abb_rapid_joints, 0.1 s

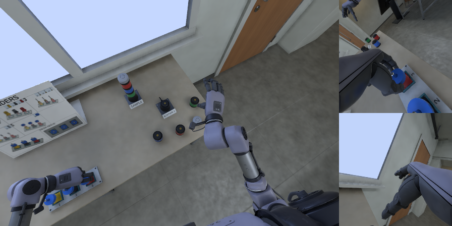R joints -19 14 140 148 50 -125, 457 -266 1125, 72 -12 -68, 57 -46 68, 96, tips 15 -12 123, 26 105 124, 5 106 125, -16 106 122, -40 102 103. L joints -15 49 106 84 -79 -84, 307 389 917, 0 0 -100, 1 100 0, 42, tips 16 -18 124, 23 -75 125, 5 -74 125, -12 -43 56, -28 -40 50. Torso joints 598. Base. Camera 213 -19 1685, 34 -12 -93, -34 -94 0
T_ROB_R: MoveAbsJ [-18.9,14.0,140.1,148.2,50.1,-125.1], vmax, fine, tool0;
T_ROB_R: g_MoveTo 96.0;
T_ROB_R: Set_thumb [15.0,-12.1,123.1];
T_ROB_R: Set_index [25.9,105.4,124.4];
T_ROB_R: Set_middle [5.0,106.3,125.3];
T_ROB_R: Set_ring [-16.1,106.2,121.7];
T_ROB_R: Set_little [-39.7,102.0,103.2];
T_ROB_L: MoveAbsJ [-15.2,49.4,105.7,83.9,-79.3,-83.9], vmax, fine, tool0;
T_ROB_L: g_MoveTo 41.5;
T_ROB_L: Set_thumb [16.0,-17.6,124.2];
T_ROB_L: Set_index [23.0,-74.6,125.1];
T_ROB_L: Set_middle [5.0,-73.5,124.7];
T_ROB_L: Set_ring [-11.8,-43.1,56.1];
T_ROB_L: Set_little [-27.7,-40.0,50.3];
Set_torso [597.7];
Set_base [0.0,0.0,0.0];

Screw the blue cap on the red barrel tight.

T_ROB_R: MoveAbsJ [-18.9,14.0,140.1,148.2,50.1,-125.0], vmax, fine, tool0;
T_ROB_L: MoveAbsJ [-26.8,56.5,111.9,82.8,-54.5,-62.3], vmax, fine, tool0;
T_ROB_L: g_MoveTo 47.4;
T_ROB_L: Set_thumb [16.0,-13.6,124.2];
T_ROB_L: Set_index [23.0,-79.6,125.1];
T_ROB_L: Set_middle [5.0,-79.5,124.7];
T_ROB_L: Set_ring [-11.8,-42.1,57.1];
T_ROB_L: Set_little [-27.4,-39.6,50.7];
Set_base [-0.1,0.0,0.0];
